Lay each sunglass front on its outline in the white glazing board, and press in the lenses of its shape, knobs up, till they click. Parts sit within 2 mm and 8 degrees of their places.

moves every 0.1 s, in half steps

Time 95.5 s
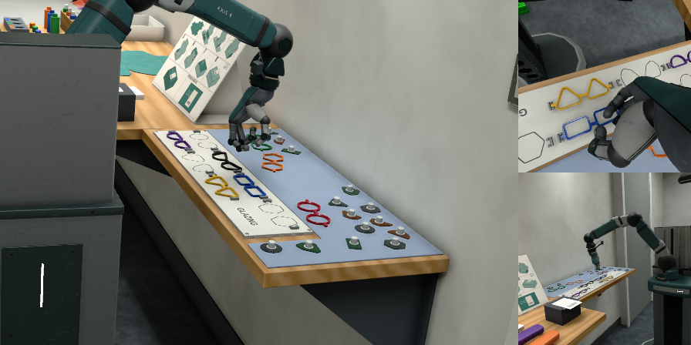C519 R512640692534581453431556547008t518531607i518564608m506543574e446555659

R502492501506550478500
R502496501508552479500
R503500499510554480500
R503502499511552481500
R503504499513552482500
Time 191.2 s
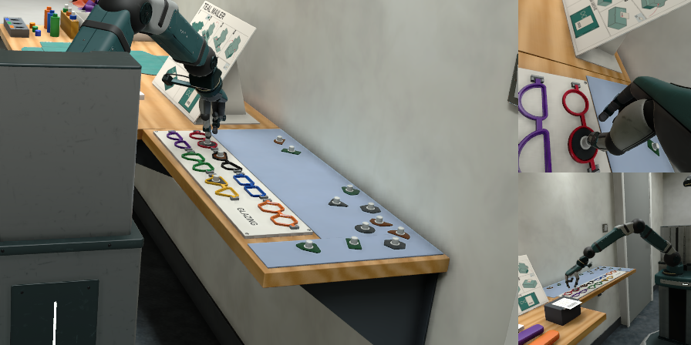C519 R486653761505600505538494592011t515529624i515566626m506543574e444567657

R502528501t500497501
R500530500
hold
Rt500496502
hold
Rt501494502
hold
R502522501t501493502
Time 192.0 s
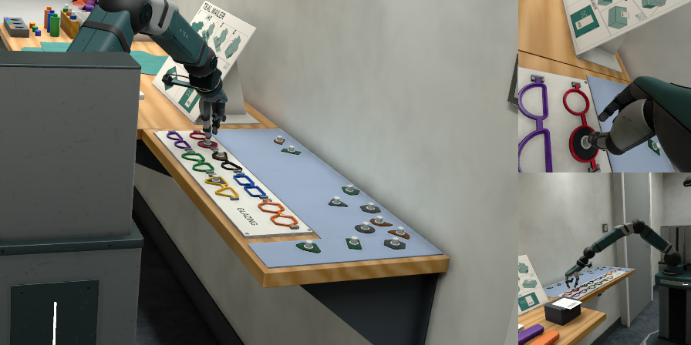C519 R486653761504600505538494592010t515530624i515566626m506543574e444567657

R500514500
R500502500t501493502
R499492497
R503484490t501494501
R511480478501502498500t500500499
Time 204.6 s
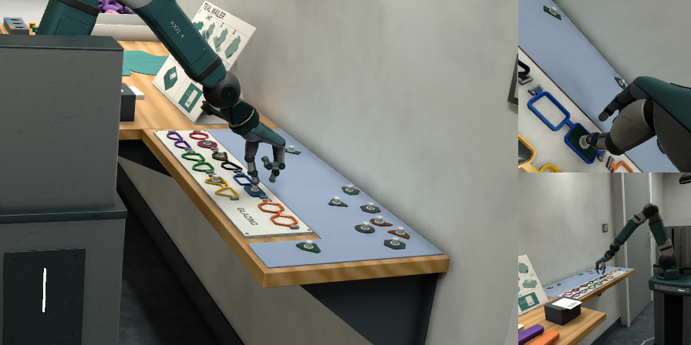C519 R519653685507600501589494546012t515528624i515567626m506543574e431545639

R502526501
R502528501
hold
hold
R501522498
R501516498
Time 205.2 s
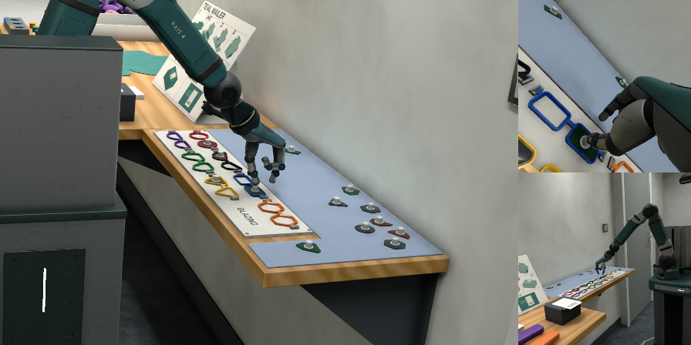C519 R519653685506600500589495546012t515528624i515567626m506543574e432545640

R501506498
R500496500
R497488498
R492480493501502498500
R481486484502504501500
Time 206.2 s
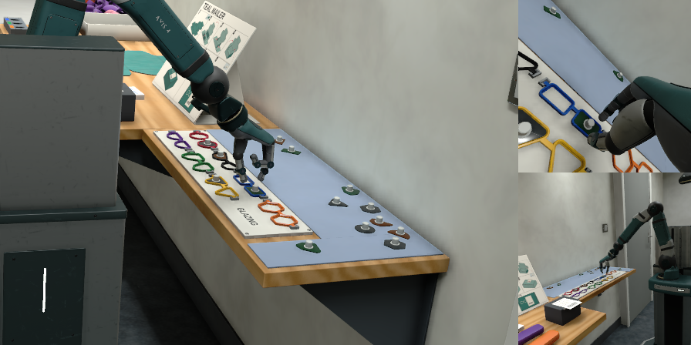C519 R512651680504600502591496542012t515528625i515567626m506543574e424543636

hold
hold
R511500502
R522500502500502500500
R542500504500504500500
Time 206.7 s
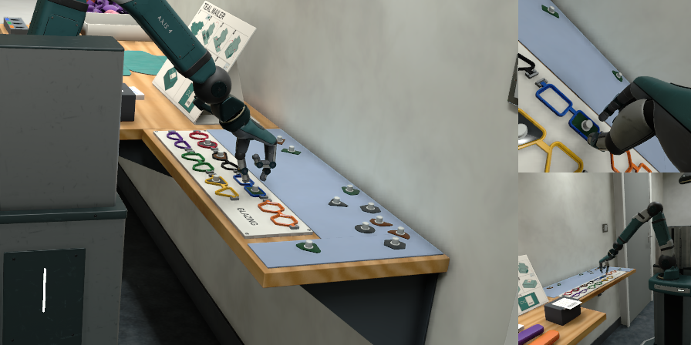C519 R514651681504600502591496542012t515528625i515567626m506543574e426543636

R560500508500504500500
R580500510500504500500
R593498511500506500500
R598498512500506500500
R596498511500506500500
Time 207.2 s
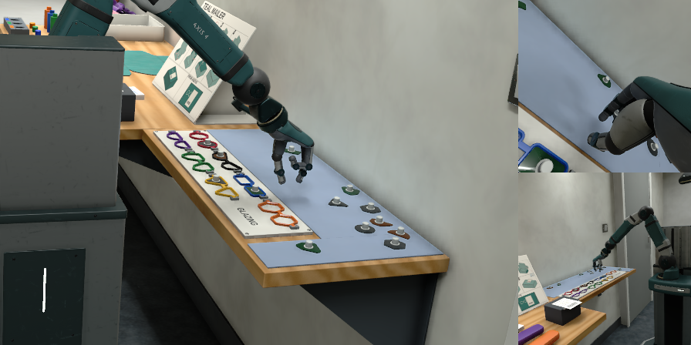C519 R535650683503600501593497537012t515528625i515567626m506543574e441549641

R585500509
R573500506501504498500
R551500505
R530500504
R513498501
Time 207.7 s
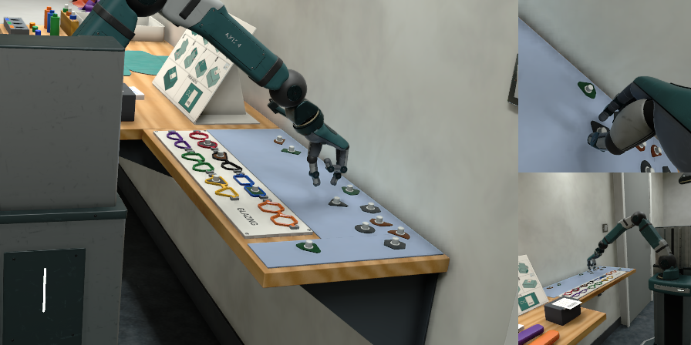C519 R552650686503600501594497535012t515528625i515567626m506543574e452555645

hold
hold
hold
B496500500
B486500500
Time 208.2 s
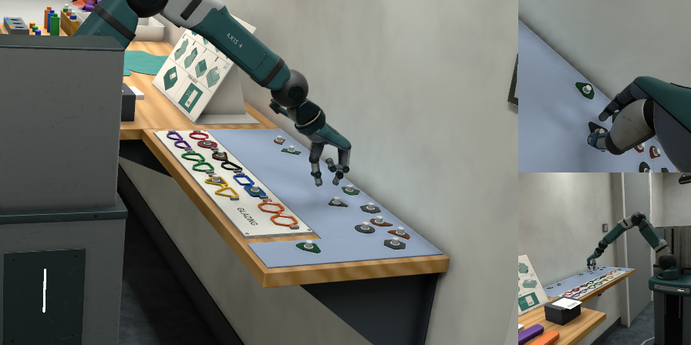C519 R552650685504600501594496535012t515528625i515567626m506543574e453555644

B475500500
B474500500
R500500500 B484500500
hold
hold
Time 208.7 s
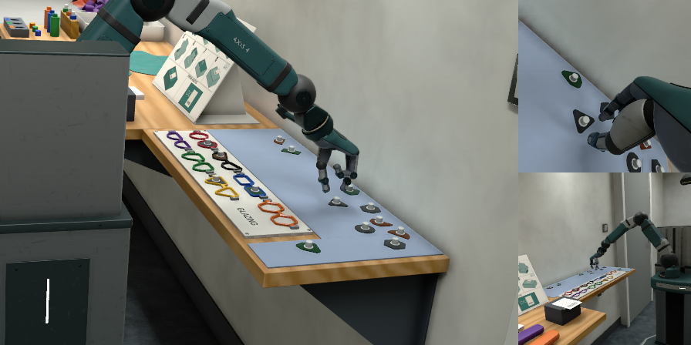C519 R555650677504600501594496535012t515528625i515567626m506543574e456555636

hold
hold
hold
R501500505
R506502510500498500500
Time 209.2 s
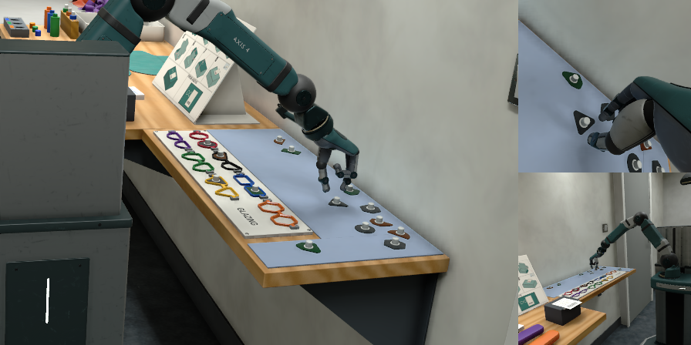C519 R556650677503600501594496535012t515528625i515567626m506543574e456555636

R510508518
R513514522500496500500
R510518518
R506522510
R503522507
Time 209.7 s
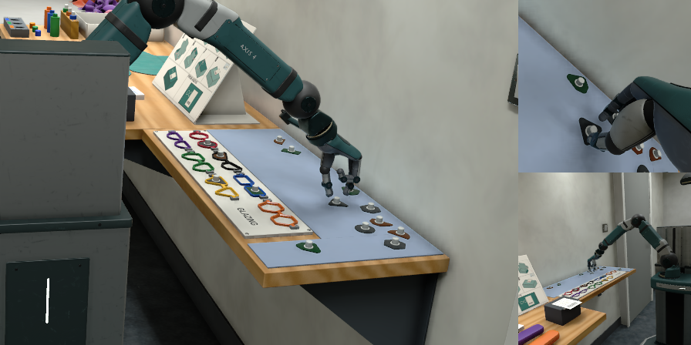C519 R558655681503600501593496537012t515528625i515567626m506543574e460559638

R501518503
R500514500
R500508500
R500504500
hold
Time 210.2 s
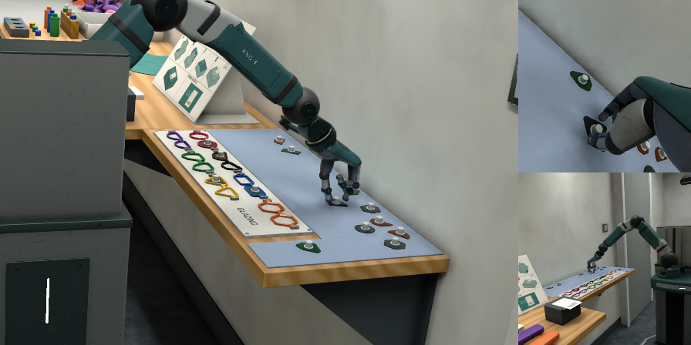C519 R558657682503600501593496537012t515528625i515567626m506543574e461560639

Rt500505500i500493500
hold
Rt500505500i500493500
Rt500505500i501493500
Rt500505500i501493500
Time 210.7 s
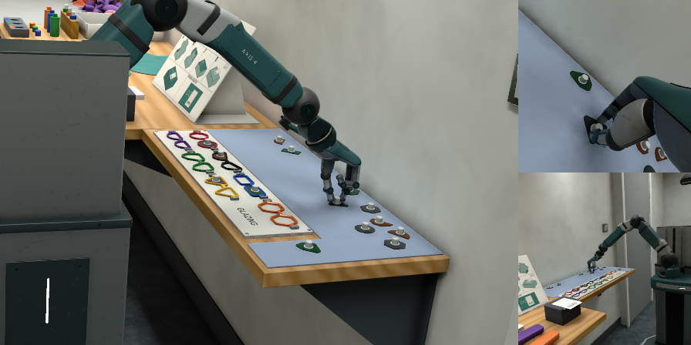C519 R558657682504600501593496537003t515533625i516559627m506543574e461560639

Rt500501499i501496499
Rt500505498i501493497m500501499
Rt500508497i501492496m500500497
R500498500t501509497i501493497
R500492500t501509498i501493498m500500497
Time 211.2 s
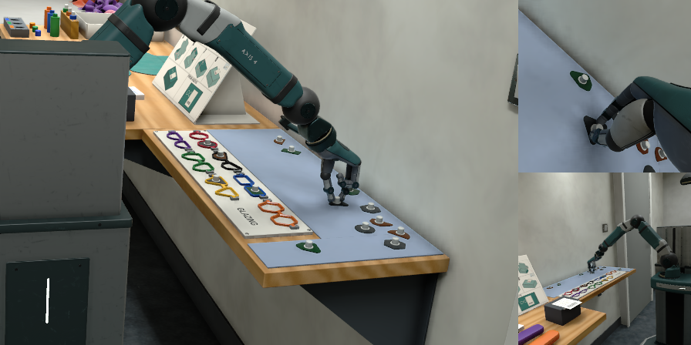C519 R558657682503600501593496537002t515534624i516557625m506543571e461560639

R498482499i501492498m500500497
R498470496m500500497
R492464493
R479470481500502500500m500500497
R465482465500504500500
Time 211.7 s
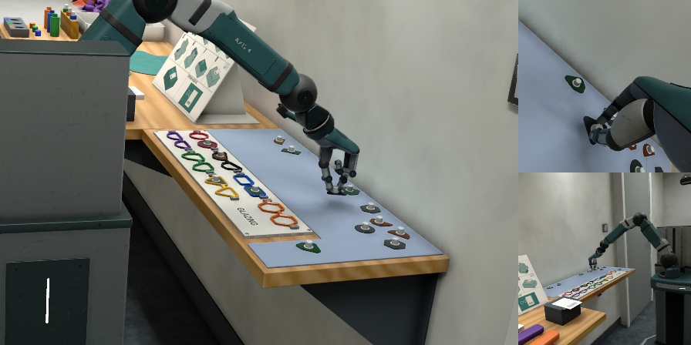C519 R555650679504600501593496536002t515534625i516557626m506544567e457556637

R449492449500506500500
R437496437500506500500m500500497
R428498429500508500500
R426500425500510500500
R426500425499510502500
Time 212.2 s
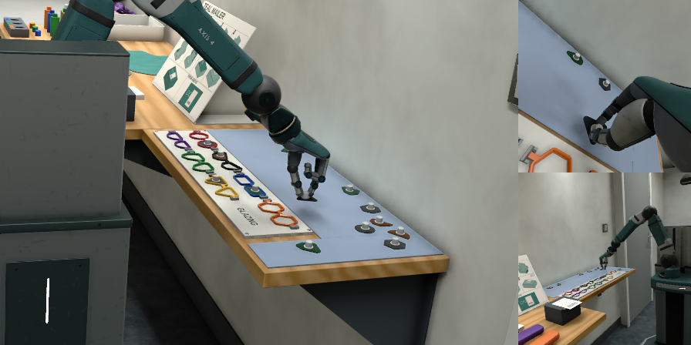C519 R538649661505600502596495529002t515534625i516557626m507544564e442547629

R426500425499510502500t502508498m500501499
R426500425499512502500
R428500425499514502500
R436500432499512502500
R446500442499510502500
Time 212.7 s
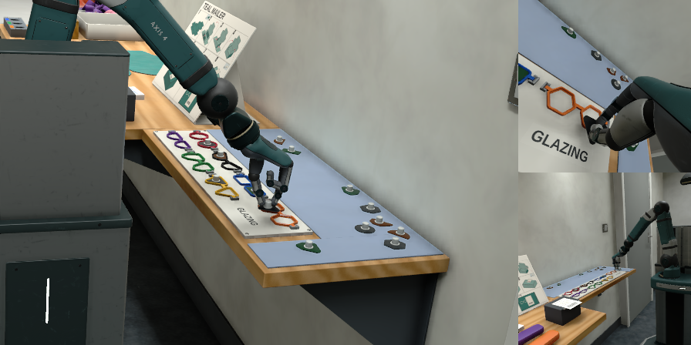C519 R520649645505600501598495519002t516534625i516557626m507545563e424542622

R462500459500508500500
R477500472500506500500
R489500487
hold
R501500498499500502500
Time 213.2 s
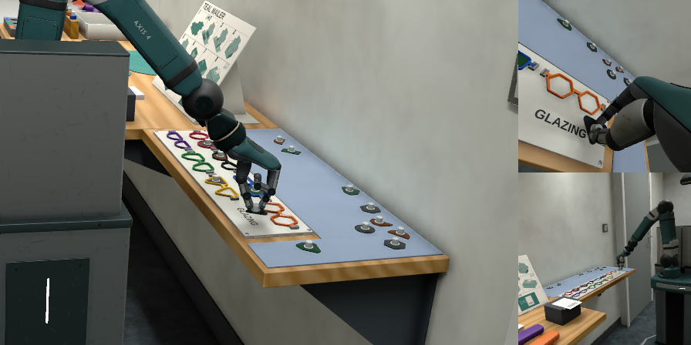C519 R514649639505600501599495515002t516534625i516557626m507545563e417541620

hold
hold
B501500500
B508500500
B522500500
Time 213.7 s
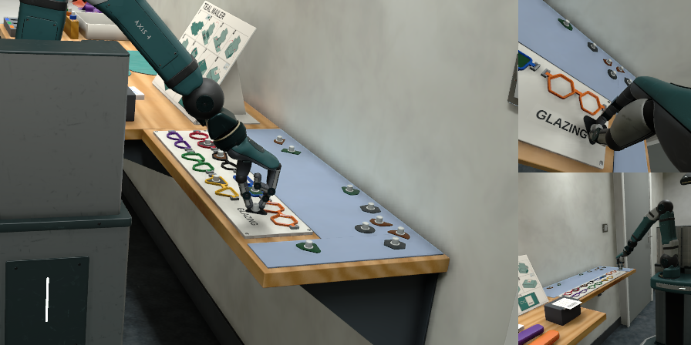C519 R514649640504600501599496515002t516534625i516557626m507545563e417541621

B537500500
B549500500
B557500499
B559500499
B555500499
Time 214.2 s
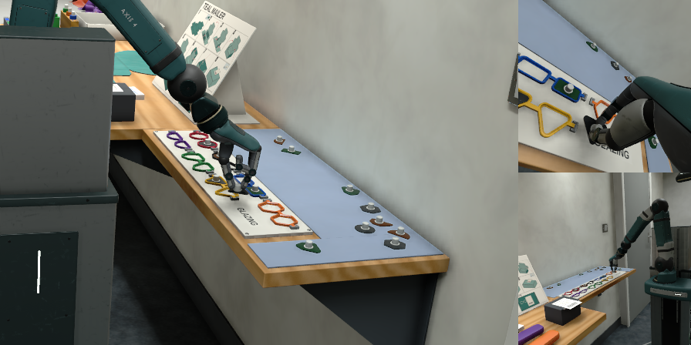C519 R504649666504600500599496515002t516534625i516557626m507545563e408541645

B547500500
B536500500
B521500500
hold
hold
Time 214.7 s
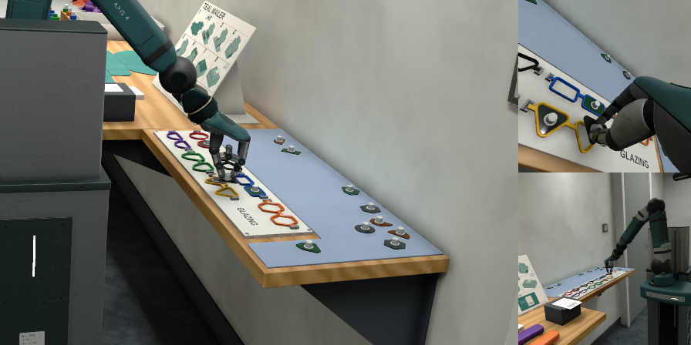C519 R499649678504600500599496515002t516534625i516557626m507545563e402541660

hold
hold
hold
hold
R499504497
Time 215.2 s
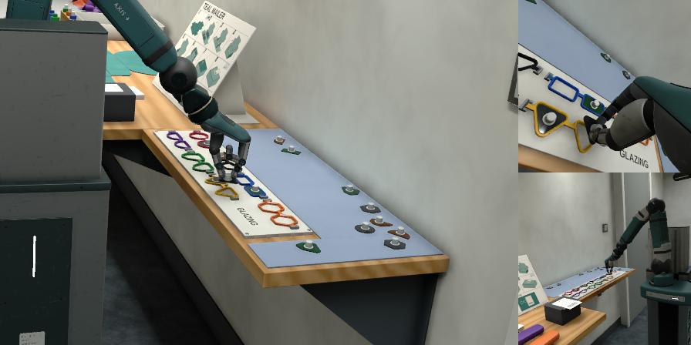C519 R499649678504600501599496515002t516534625i516557626m507545563e403541660

R499510497500502500500
R499520497
R498526499
R500524500
R500516500
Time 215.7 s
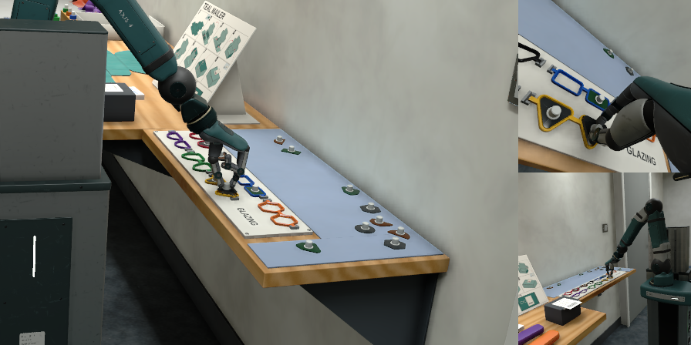C519 R499655678504600501599496514002t516534625i516557626m507545563e406541660

R500510500
Rt501506498i501494498
R500502500t500502499i500498499
Rt500499500i500501500
Rt500497500i500503500
Rt500495500i499505500
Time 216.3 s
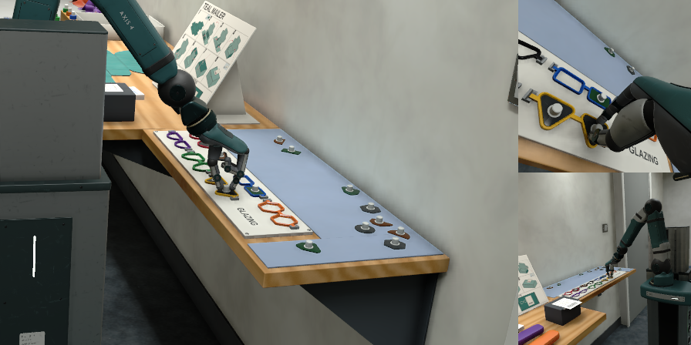C519 R499656677504600501599496514005t515532625i516559626m507545563e408542661

Rt500492500i499509500m500500502
Rt500497500i499507500m500499507
Ri500504500m500500506
Rm500500503
Ri500499500m500500502
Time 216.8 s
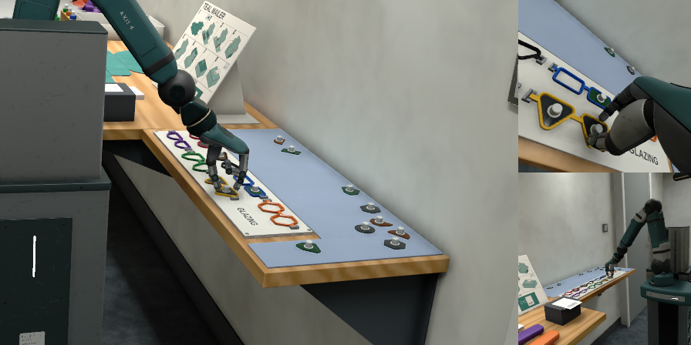C519 R499656677504600501599496514013t516527625i515567626m507544569e408542661

R500498500m500500502
R500494500
R502488501m500500502
R506482501m499500502
R512480500m499500502
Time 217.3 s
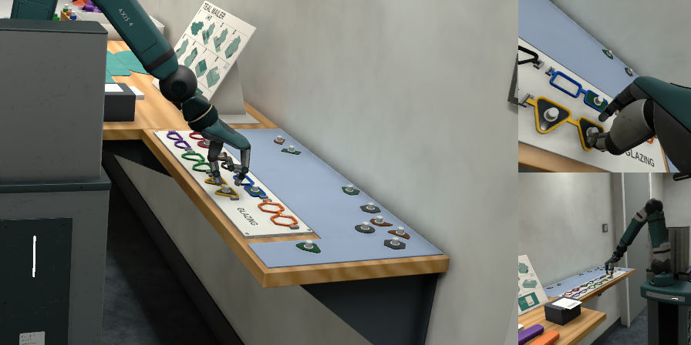C519 R500653678504600501599495514013t516527625i515566626m506544572e406541660

R519488500500502500500m500500502
R523496500
R519502500
R509504501m500500501
R502508501
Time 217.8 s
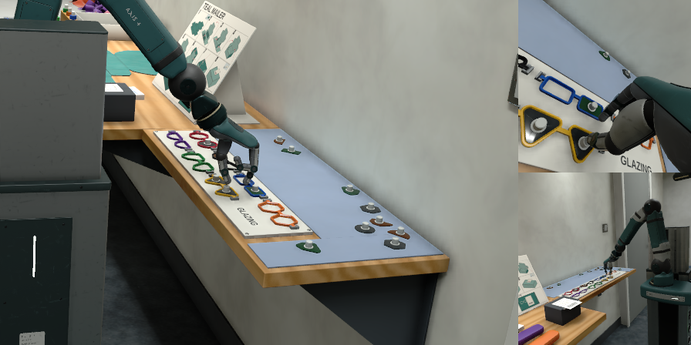C519 R504652678504600501599496513012t516527625i515566626m507544574e409542661

R500514500
R500518500
R500520500
R500524500
R500526500t499501500
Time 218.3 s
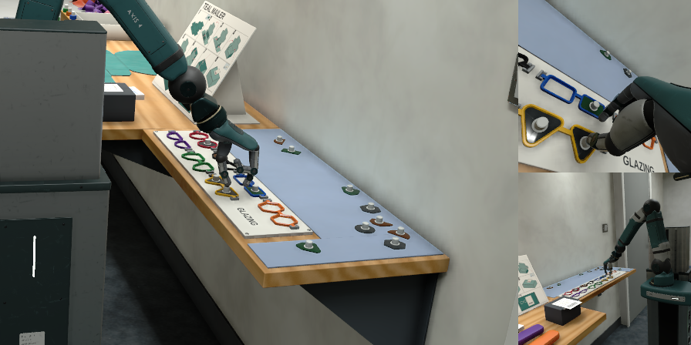C519 R504653678504600501599496513012t515527624i515566626m506544574e411542661

hold
hold
hold
R501518498
R501512498
R501502498t500500501
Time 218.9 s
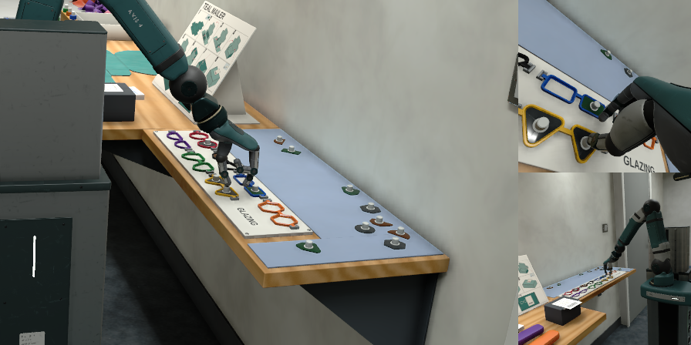C519 R504653678503600501599497513012t515528624i515566626m506544574e410542661

R500492500
R503484507499498497500
R507480516499494497500
R513488536497486498500
R521496559495480497500
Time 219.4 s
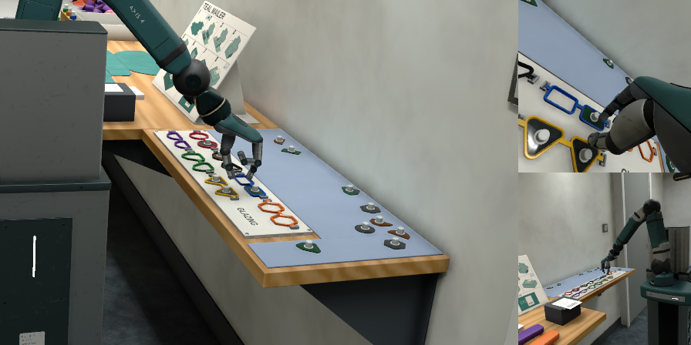C519 R506650683505600499598495520012t515528625i515566626m506544574e409542661

R531500581495474497500
R536500596492470498500
R538502604492468498500
R536500608491468495500
R534500607492470493500
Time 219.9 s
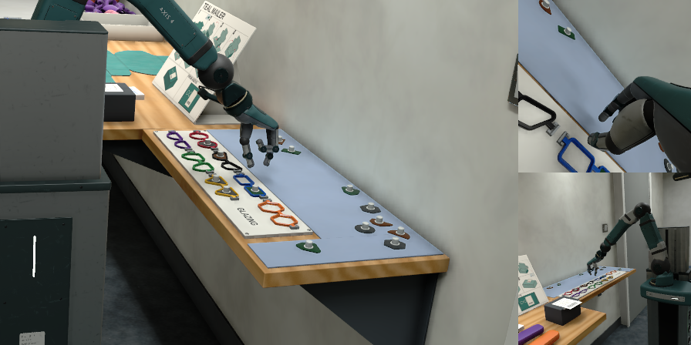C519 R516650708509599494588495547012t515528625i515566626m506544574e421545668

R536500608494470494500
R536502608494472494500
R534502607494474494500
R534500607494474494500
R535500605494474494500
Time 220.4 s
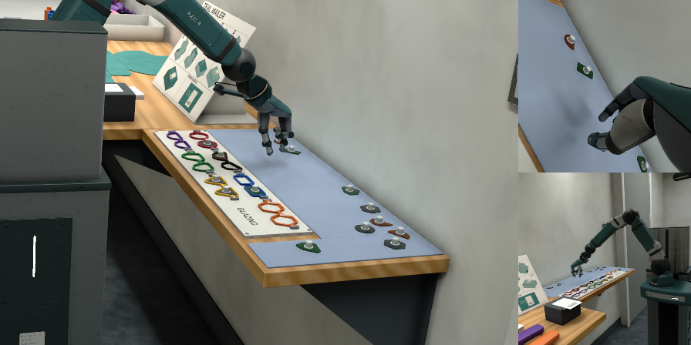C519 R526650735515598490574495567012t515528625i515566626m506544574e433552680

R535500605494476494500
R535500602494478494500
R531500593495480492500
R526502581497482493500
R517500557498488496500
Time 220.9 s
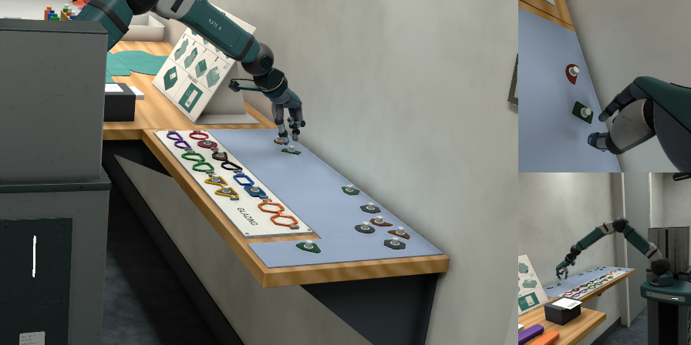C519 R535651758522597488560496580012t515528625i515566626m506544574e443563692

R509500536499492497500
R504500516
hold
R500500500500500500500
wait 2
R500502504
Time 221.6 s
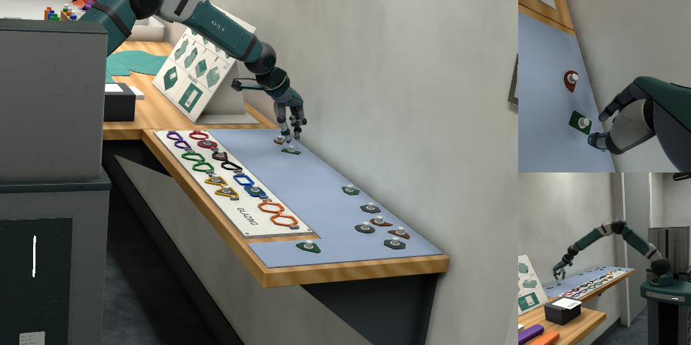C519 R536651761523597488558496581012t515528625i515566626m506544574e444565694

R501504510500498500500
R502510515
R501514517500498500500
R500518512
R500522504
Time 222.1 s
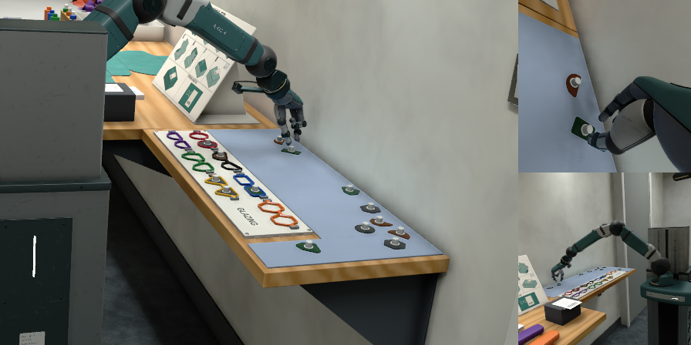C519 R536653765523597488557496582012t515528625i515566626m506544574e446568696

R500522500
R500518500
R500510500
R500506500
hold
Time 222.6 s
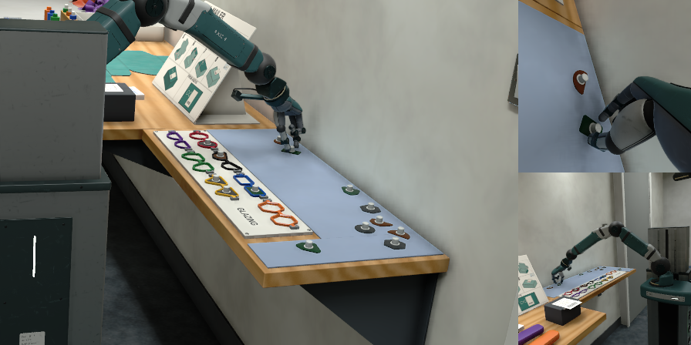C519 R537657765523597488557496582012t515528625i515566626m506544574e447569697

hold
Rt501506500i501493500
hold
Rt500506500i500493500
Rt500506500i501493500
